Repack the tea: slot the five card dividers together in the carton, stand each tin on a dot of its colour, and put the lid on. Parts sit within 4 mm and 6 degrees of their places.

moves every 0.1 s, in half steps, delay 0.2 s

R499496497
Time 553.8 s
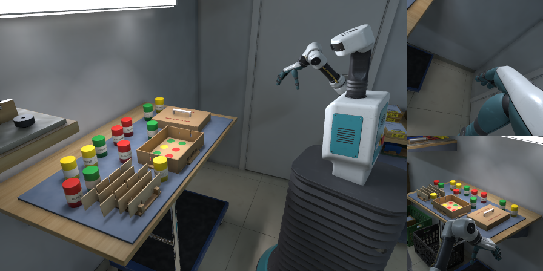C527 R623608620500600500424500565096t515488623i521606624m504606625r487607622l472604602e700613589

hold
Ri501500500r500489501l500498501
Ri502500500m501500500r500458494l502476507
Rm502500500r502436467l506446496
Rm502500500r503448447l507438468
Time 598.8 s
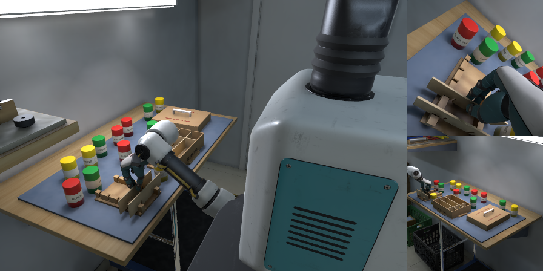C527 R452631424500600500408500539000t515538625i524553626m506554625r490540566l479539559e533619377

R499484497i498492497m499494497r500500497l500500498
R499460497t501513495r500500497l501500498
R499428497r500500497l501501498
R499404497r500500497l500501498
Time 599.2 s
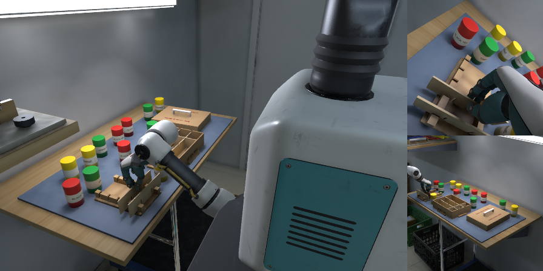C527 R452631424500600500408500539000t515541624i524554626m507554625r490540563l479539556e532619377

R503404508500506500500
R508426524500516500500r500501497l500500498
R514456543500528500500
R518482554502534501500l500501498
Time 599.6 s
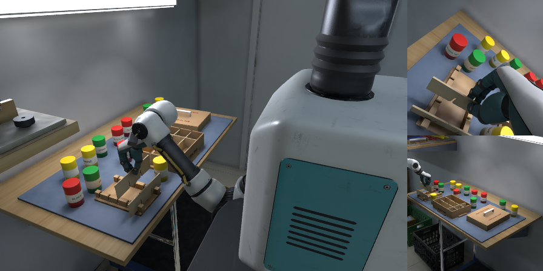C527 R452615425500600500409500541000t515540624i523553625m506554625r490540559l479540554e524616381

R519498559502538501500
R518502561502540501500r499501499
R519502559503540499500
R518502561503540499500
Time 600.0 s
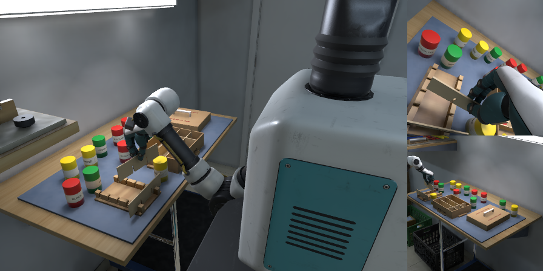C527 R455610435499600500420499560000t515540624i523553625m506554625r491541557l478541552e524614389

R518502561502540501500r500502499
R518502558502538501500
R519502559503538499500
R519502559503540499500
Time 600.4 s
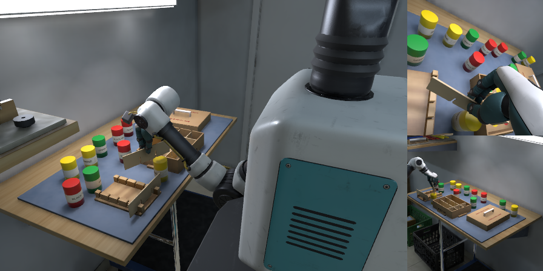C527 R459611448499600501440499580000t515540624i523553625m506554625r490542556l478541551e527613396

R519502559502540501500
R519502559502540501500
R519502559503538499500
R519502559503538499500
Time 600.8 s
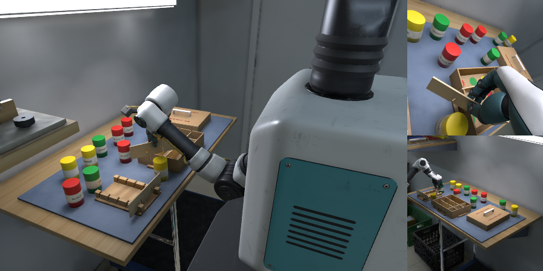C527 R462612461499600502464498593000t515540624i523553625m506554625r490543556l478541551e528610403

R519500559502540501500
R519502559502540501500
R518500561503540499500
R518502558503538499500
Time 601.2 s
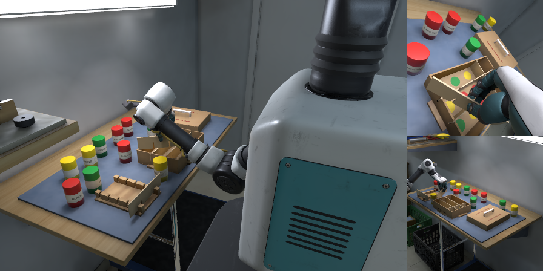C527 R466613474500600503491497600000t515540624i523553625m506554625r490543556l478541551e526606409

R518500558502538501500
R519502559504538502500
R518500554504536500500
R516500544503530499500
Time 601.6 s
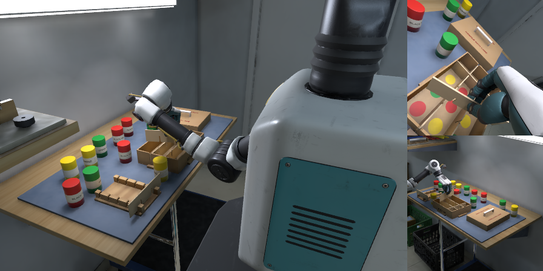C527 R470614487501600503519497598000t515540624i523553625m506554625r490543556l478541551e523601415

R511498528502520501500
R505496512
R502496501500502500500
hold
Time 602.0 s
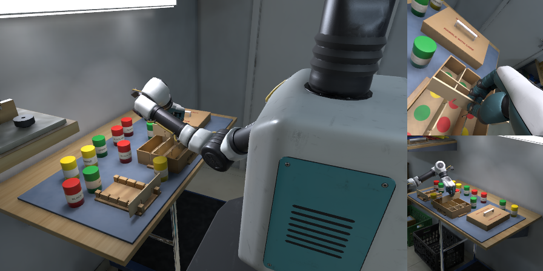C527 R473615496501600504539496592000t515540624i523553625m506554625r490543556l478541551e519595419

hold
R498502495500502496500
R498510495497504492500
R498512495
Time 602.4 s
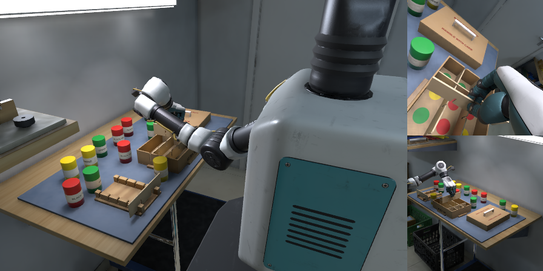C527 R473615497501600504540496592000t515540624i523553625m506554625r490543556l478541551e518594419

R499512497
R498510499
R498508499
R499508497
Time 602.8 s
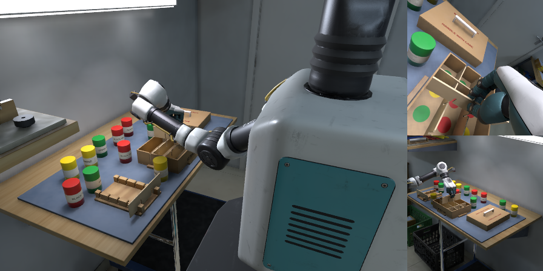C527 R473618497505600503541495591000t515540624i523553625m506554625r490543556l478541551e516593418

R502510496501500503500
R505516496504500506500
R509520496504500509500
R507530495503500508500
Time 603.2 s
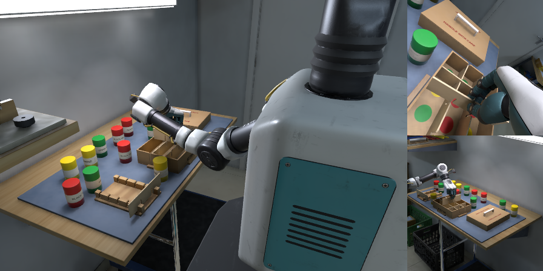C527 R472621497505600503541496591000t515540624i523553625m506554624r490543556l478541551e516594418

R505538496
R502542496
R502540496
R502528496
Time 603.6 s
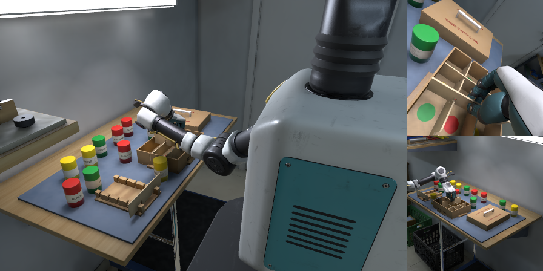C527 R473627497499600505541496591000t515540624i523553625m506554624r490543556l478541551e520598417

R502516496
R502506496
hold
hold
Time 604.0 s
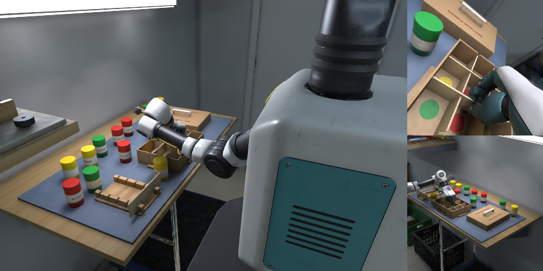C527 R473633497500600505542496591000t515540624i523553625m506554624r490543556l478541551e521599416

Rt501510497i499494498m500496499
R501500498t500503499i500498499m500499499
Rt500499500i500501500m500501500
R502498496t500497500i500503500m500503500
R500496496t500495500i500505500m500505500
R499488497t500489500i501514500m500511500r500498504l500499502
R499466497t500491500i500510500m500508501r500499504l500498505
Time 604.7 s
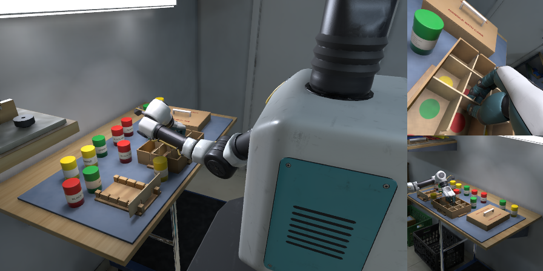C527 R473634496500600505542496591002t515538624i524555626m506555625r490543556l478541551e521599416

R502446492500496500500i500506500r500498507l500499504
R499440475500484500500
R496448455501472498500r500500504l501500502
R493460443501464498500r500500502l500500502
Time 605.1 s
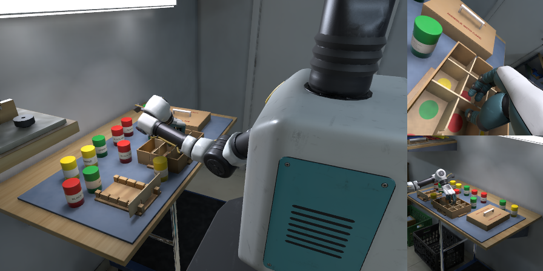C527 R473629496500600505541496591022t514529624i524566625m506565625r490541560l478540555e521598416

R491468437498462499500r500500502l500500502
R491480435498462499500l500500502
R489488434498460499500r500500502
R489494434498460499500
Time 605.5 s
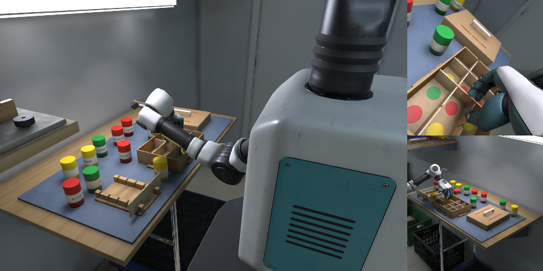C527 R471621486500600505519495598022t515528624i524566625m506565626r490541564l478540557e526604413

R490494432498460499500
R490496432498462499500l501499501
R490496432498462499500
R490496432497462501500
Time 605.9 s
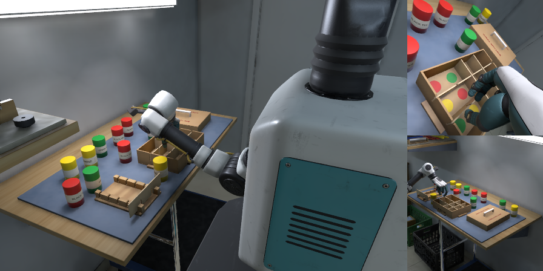C527 R469619473499600504491496600022t515528624i524566625m506565626r490541566l478540559e532609408

R490498432497462501500
R488498431498460499500
R488498431500460500500
R490498432500460500500
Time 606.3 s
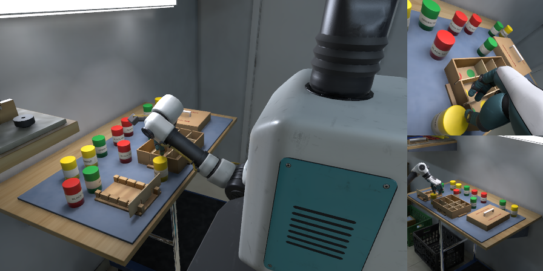C527 R467619459499600502465497594022t515528624i524566625m506565626r490541566l479539560e535614401

R490500432498462499500
R490502432498462499500
R489506434498462499500
R489510434498462499500
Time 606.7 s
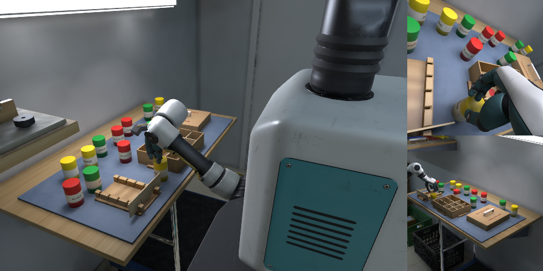C527 R464620446499600502440498580022t515528624i524566625m506565626r490541566l479539560e537617393

R487512433498460499500
R489514434498460499500
R490514436498462499500
R491510444498468499500
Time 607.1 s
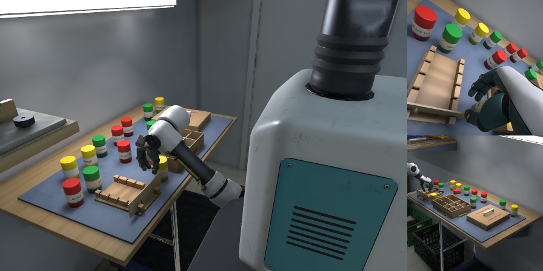C527 R462622433499600501421499561022t515528624i524566625m506565626r490541566l479539560e537619383

R493508456498476499500
R495504475500486500500
R498500490
hold
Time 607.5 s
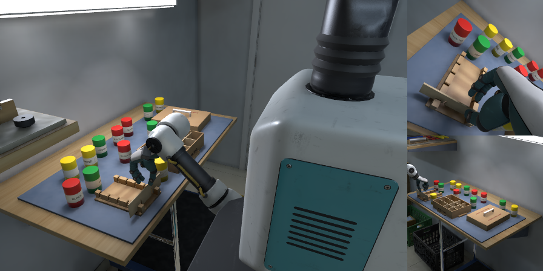C527 R460625422500600500409500541022t515528624i524566625m506565626r490541566l479539560e536620375

hold
hold
R499510497t500505500i500495500m500495500
R499524497
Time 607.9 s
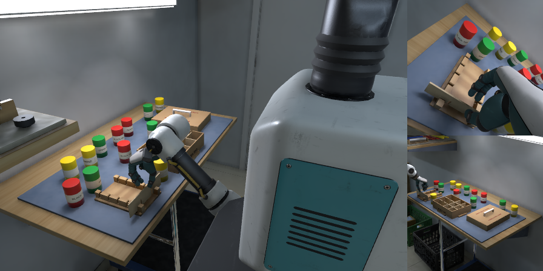C527 R460625421500600500408500539022t515528624i524566625m506565626r490541566l479539560e536620375

R499530497i500494500m500494500
R501528498t500504500i500494500m500494500
R501516498t500504500i500494500m500494500
Rt500504500i500494500m500494500
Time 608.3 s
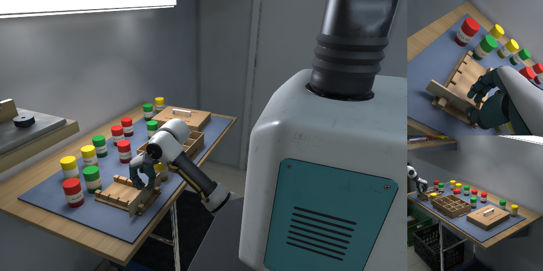C527 R460629421500600500408500539013t515533624i524561626m506560626r490541566l479539560e538621374

Rt500504500i500494499m500494499
Rt500504500
Rt500501500i500499500m500499500
Rt501506498i499498499m500498498r500500499l500500499
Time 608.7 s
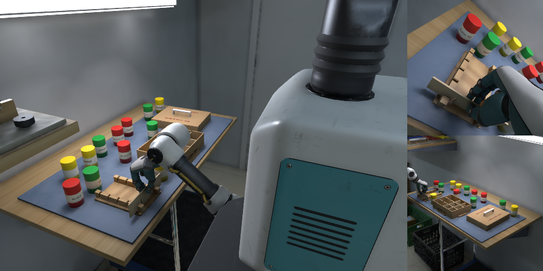C527 R460632421500600500408500539002t515537624i524554626m506553626r490541566l479539560e540621373

Rt501511496i498495498m500495497r500500497l500500497
Rt502514494i498493497m499493496l501500497
Rt501513495r500500497
Rm499493497r500500497l501501497
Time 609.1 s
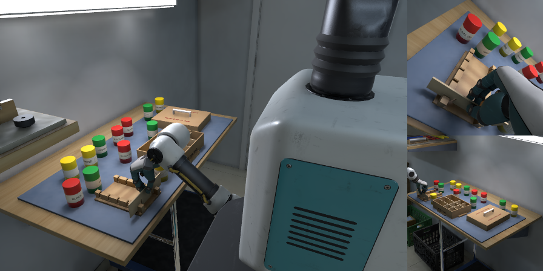C527 R460632421500600500408500539000t515538624i524552625m506552625r490541565l479539559e540621373

hold
R499484497r500500497
R499460497r500500497l500500498
R500438504500506500500
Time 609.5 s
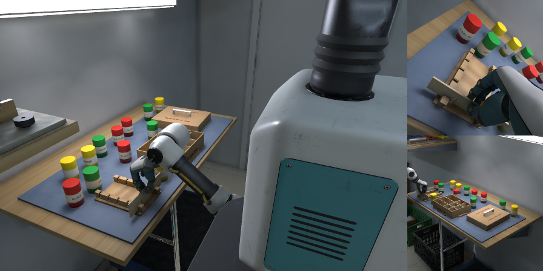C527 R460632421500600500408500539000t515539624i524552625m506552625r490540562l479540555e540621373

R502428514500518500500r500501497l500500498
R503432524500530500500
R502440530500536500500
R503448533502538501500r499501498l500501499
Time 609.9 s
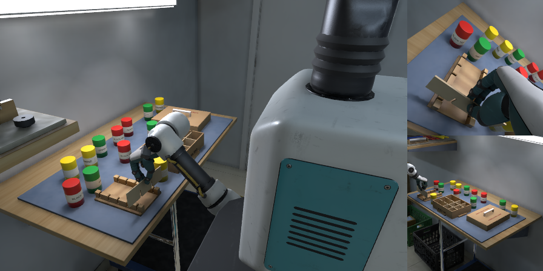C527 R460622422499600500410499544000t515539624i524552625m506552625r491541559l479540553e534620376

R505456538503540499500
R505468543503540499500
R506478550503540499500
R507488553502538501500r500501499l500501500
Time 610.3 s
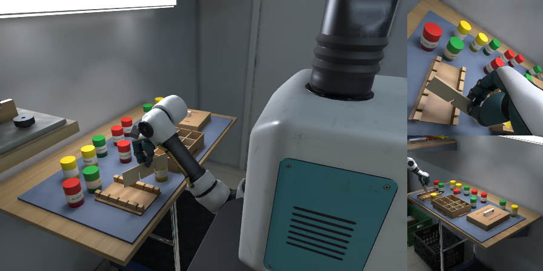C527 R461611429499600501425499566000t515539624i524552625m506552625r490542556l479541551e526617379

R508494556502538501500
R507496557502540501500
R507498557503540499500
R506500555503538499500
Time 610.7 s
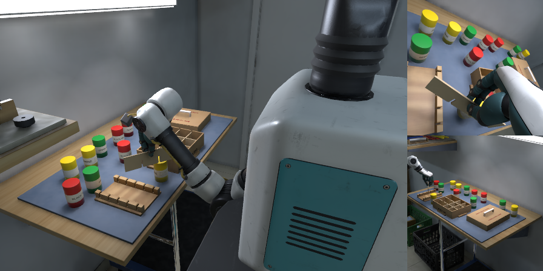C527 R462609440499600502446498584000t515539624i524552625m506552625r490543556l478542551e524615387

R508502556502538501500
R507504557502540501500
R507504557502540501500
R508506556503538499500
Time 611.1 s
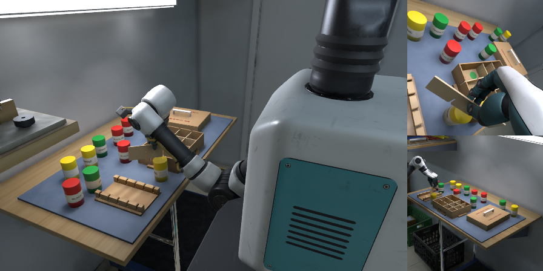C527 R464609452500600503471497596000t515539624i524552625m506552625r490543556l478542551e523612395

R508508556503538499500
R508508556502538501500
R508508556502540501500
R508508556502540501500
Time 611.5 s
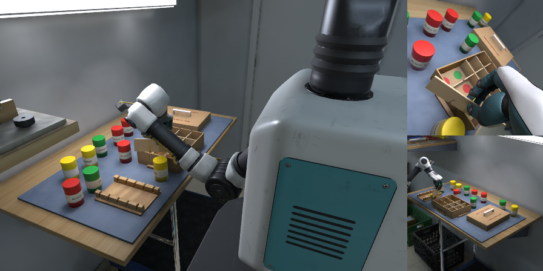C527 R465611465501600503498497600000t515539624i524552625m506552625r490543556l478542551e521608402

R506508555503538499500
R506506550503534499500
R506504541502528501500
R505502525502520501500
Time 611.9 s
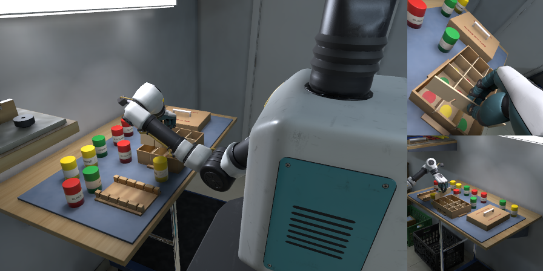C527 R466614477501600504526496597000t515539624i524552625m506552625r490543556l478542551e517602408

R504498509
hold
hold
hold
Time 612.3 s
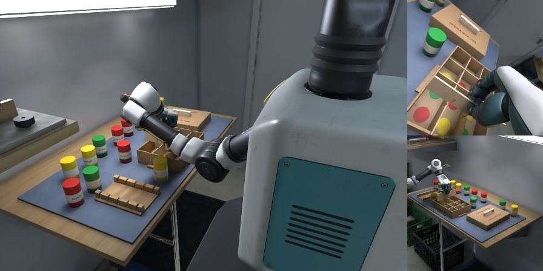C527 R467615483502600504540495592000t515539624i524552625m506552625r490543556l478542551e515599411

R496498498501500489500
R493498501499498479500
R494502499498498481500
R499506497499498488500
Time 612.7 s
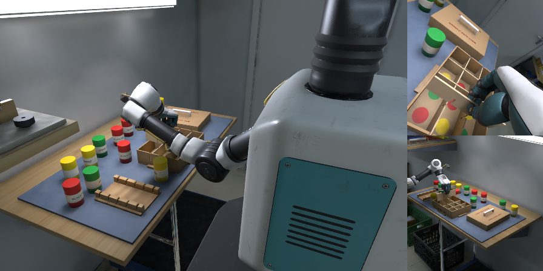C527 R467615483504600504540494592000t515539624i524552625m506552625r490543556l478542551e514598411

R502510496
R504510497
R501510498
R498508499
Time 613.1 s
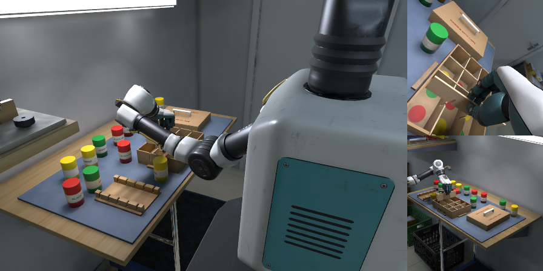C527 R467617484514599504538491592000t515539624i524552625m506552625r490543556l478542551e510596410

R496508498502500501500
R499510497503500504500
R505516496504500506500
R510520494504500511500
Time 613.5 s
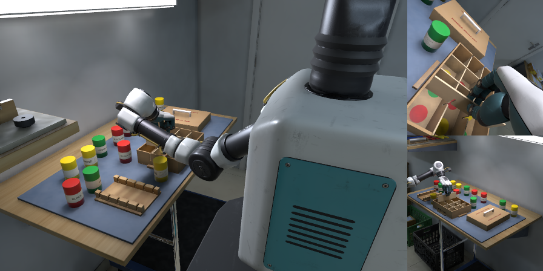C527 R466620484514599504538491592000t515539624i524552625m506552625r490543556l478542551e510596410

R507530495
R505538496
R502542496
R502538496
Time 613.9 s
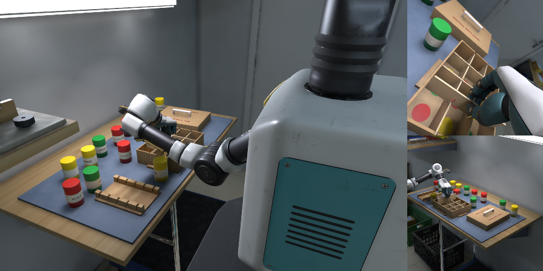C527 R467624484508599506538491592000t515539624i524552625m506552625r490543556l478542551e514600409

R501528498502500501500
R501516498
R501506498
Rt500512496m500493496
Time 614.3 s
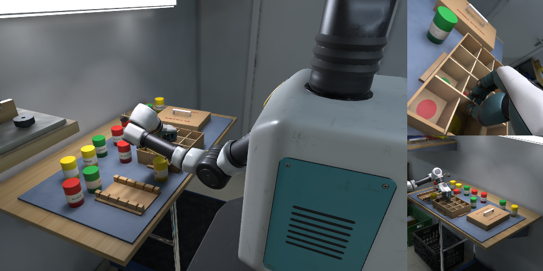C527 R467632483508599506538491592000t515539624i524552625m506552625r490543556l478542551e515602407

hold
hold
R502500496t500506498i499497499m500496498
Rt500501500i500501500m499500500
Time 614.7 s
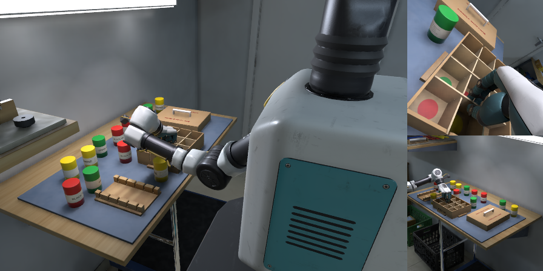C527 R467633484508599507538491592000t515539624i524552625m506552625r490543556l478542551e515602407

Rt500498500i500502500m500502500
Rt500496500i500504500m500504500
R502496496t500489500i501511500m500514500r500499502l500499501
R501488498t501476500i500519500m499523500r500497503l501497503
R500466496t501472500i500524501m500526500r500498506l501498505
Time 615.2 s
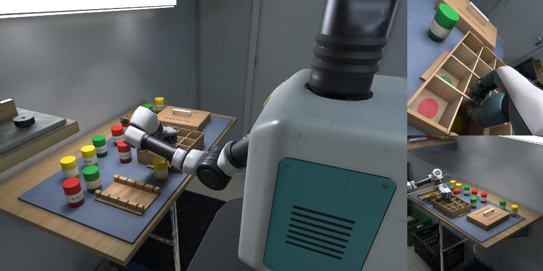C527 R467634484508599507538491592005t514535624i523555625m506555625r490543556l478542551e516602407

R495446493500498500500t500481500i500523500m500521500r500499504l500499503
R476436477499486502500t500491500i500515500l500500502
R454442459497472501500r500500502l500500502
R439456444497464501500
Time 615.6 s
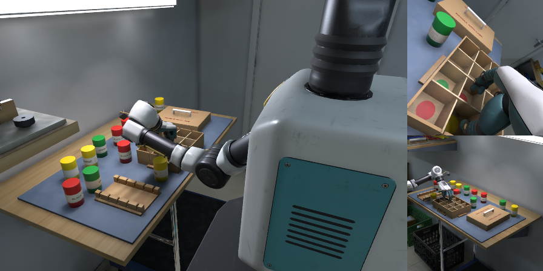C527 R466627483508599507537491592059t515509624i524582626m506584625r490540561l478539555e515601407

R432472439497462501500r500500502
R432486436496460503500r500500502l501500502
R429494437495460502500r500500502
R429498437495462502500r500500502
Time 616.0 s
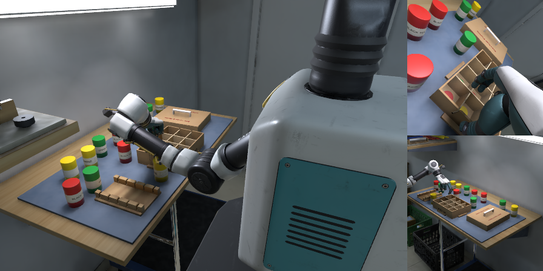C527 R453620472506600506513493599064t515507624i524586625m506586625r490540563l478539557e510601402

R430498435496462503500r500500502l500500501
R430496435496462503500l500500501
R430496435496462503500
R429496437496462503500
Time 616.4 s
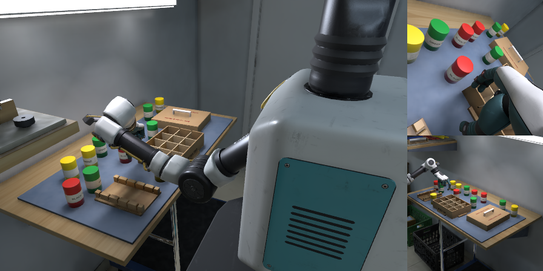C527 R439620460503600504486496599064t515507624i524586625m506586625r490540566l479539559e504601393

R429498437496460503500
R429496437496462503500
R431496438496462503500
R442498446496468503500
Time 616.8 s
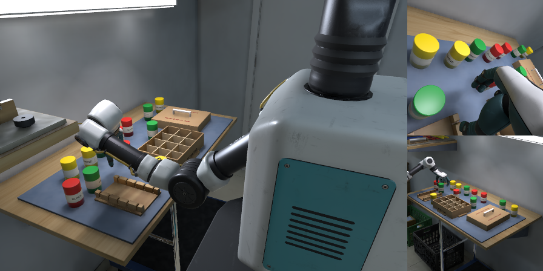C527 R424620447501600502459499591064t515507624i524586625m506586625r490540566l479539559e499599386

R456496458496474503500
R475496474
hold
hold
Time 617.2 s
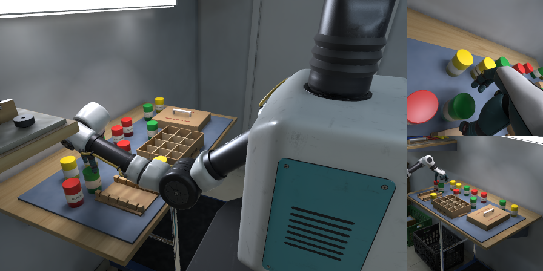C527 R412620437500600500441500581064t515507624i524586625m506586625r490540566l479539559e494595381

hold
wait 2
R503498499
hold
hold
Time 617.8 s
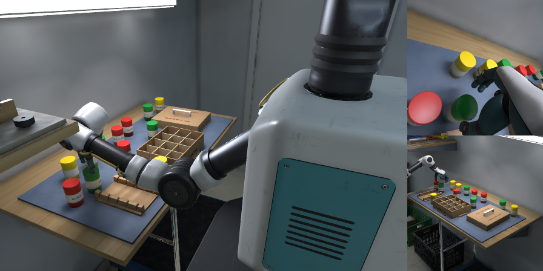C527 R412620437500600500441500581064t515507624i524586625m506586625r490540566l479539559e494595381

hold
R502510496t500505500i500495500m500495500
R504524497
R504532497t500505500i500495500m500495500
R501526498502498501500t500504500i500495500m500495500
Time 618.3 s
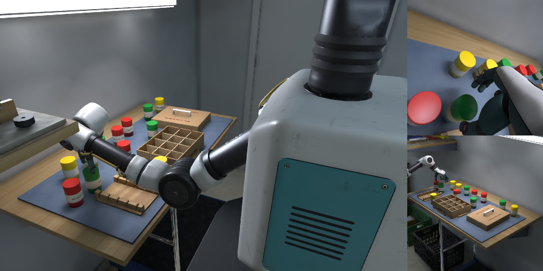C527 R412621437499600500441500581062t515508624i524585625m506586625r490540566l479539559e494595381

R502516496t500504500i500495500m500495500
Rt500504500i500495500m500495500
Rt500504500i500495500m500495500
Rt500499500i500495500m500495500
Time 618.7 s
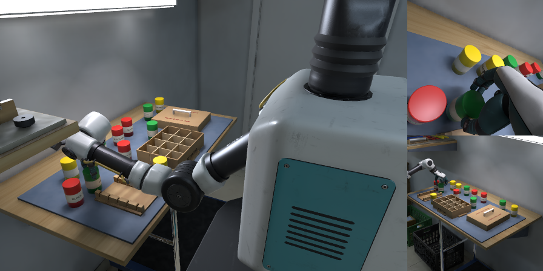C527 R412627437500600500440500580050t515514624i524578625m506579625r490540566l479539560e496597381

Rt500503500i500499500m500499500
Rt500510499i499497499m500497499r500500498l500500498
Rt501518497i499495499m500495498r500500497l501500497
Rt501519497i499492499m500493498
Rt501518497i499490499m500491498r500500497l501501497
